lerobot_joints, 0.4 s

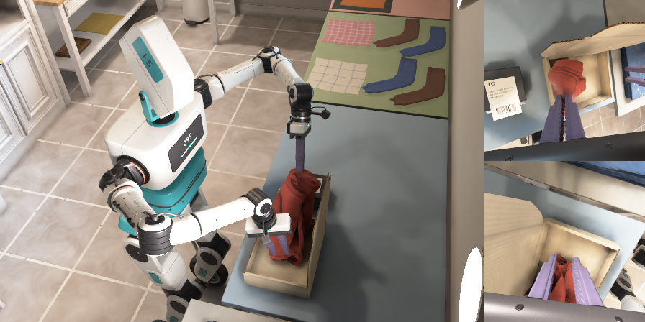R joints 111 34 -114 100 -80 63 133, 507 -115 185, 17 15 -97, -93 -31 -21, 29. L joints 98 60 -86 110 -73 74 -122, 463 176 262, 15 -42 -90, 11 -89 44, 5. Torso joints 376. Base. Camera 868 -948 1452, -35 63 -69, 90 43 -7
{"right_j1.pos": 110.6, "right_j2.pos": 34.1, "right_j3.pos": -114.1, "right_j4.pos": 100.3, "right_j5.pos": -79.8, "right_j6.pos": 62.8, "right_j7.pos": 133.3, "right_grip.pos": 23, "left_j1.pos": 97.8, "left_j2.pos": 59.9, "left_j3.pos": -86.1, "left_j4.pos": 109.6, "left_j5.pos": -73.4, "left_j6.pos": 73.9, "left_j7.pos": -122.0, "left_grip.pos": 4, "t1.pos": 376.3, "forward.pos": 0.0, "left.pos": 0.0, "turn_left.pos": 0.0}

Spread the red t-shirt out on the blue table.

{"right_j1.pos": 106.9, "right_j2.pos": 30.0, "right_j3.pos": -115.4, "right_j4.pos": 98.3, "right_j5.pos": -84.0, "right_j6.pos": 58.1, "right_j7.pos": 142.1, "right_grip.pos": 23, "left_j1.pos": 97.8, "left_j2.pos": 60.0, "left_j3.pos": -86.1, "left_j4.pos": 109.6, "left_j5.pos": -73.3, "left_j6.pos": 73.8, "left_j7.pos": -122.1, "left_grip.pos": 0, "t1.pos": 376.3, "forward.pos": 0.0, "left.pos": 0.0, "turn_left.pos": 0.0}
